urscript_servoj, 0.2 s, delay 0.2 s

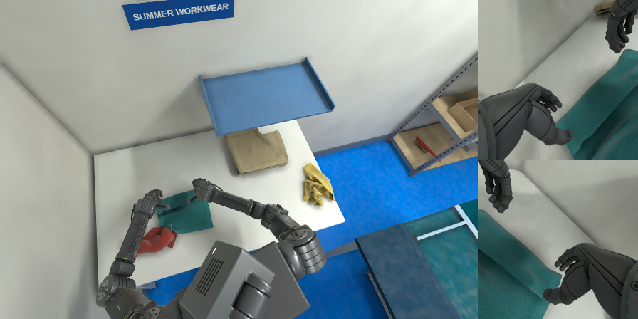R joints 28 13 -49 88 5 -72 54, 531 -36 63, -4 7 -100, 100 -5 -5, 42, tips 13 12 104, 18 66 105, 4 67 105, -10 67 102, -23 69 92. L joints 33 30 -50 85 32 -56 28, 560 140 63, -8 -5 -100, -96 26 6, 42, tips 13 -12 104, 18 -67 106, 3 -67 105, -11 -67 102, -23 -69 92. Torso joints 837. Base. Camera 88 32 1214, 39 -25 -88, -45 -89 6
servoj([0.4800, 0.2333, -0.8528, 1.5295, 0.0792, -1.2526, 0.9376]) # right
rq_move(122) # right
set_thumb([0.013, 0.012, 0.104]) # right
set_index([0.018, 0.066, 0.105]) # right
set_middle([0.004, 0.067, 0.105]) # right
set_ring([-0.010, 0.067, 0.102]) # right
set_little([-0.023, 0.069, 0.092]) # right
servoj([0.5827, 0.5292, -0.8689, 1.4769, 0.5665, -0.9762, 0.4855]) # left
rq_move(121) # left
set_thumb([0.013, -0.012, 0.104]) # left
set_index([0.018, -0.067, 0.106]) # left
set_middle([0.003, -0.067, 0.105]) # left
set_ring([-0.011, -0.067, 0.102]) # left
set_little([-0.023, -0.069, 0.092]) # left
set_torso([0.837])
set_base([0.000, 0.000, 0.0000])

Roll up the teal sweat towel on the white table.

servoj([0.4874, 0.2307, -0.8490, 1.5174, 0.0861, -1.2479, 0.9317]) # right
rq_move(123) # right
set_index([0.018, 0.067, 0.105]) # right
servoj([0.5960, 0.5187, -0.8697, 1.4561, 0.5781, -0.9793, 0.4746]) # left
set_middle([0.004, -0.067, 0.106]) # left
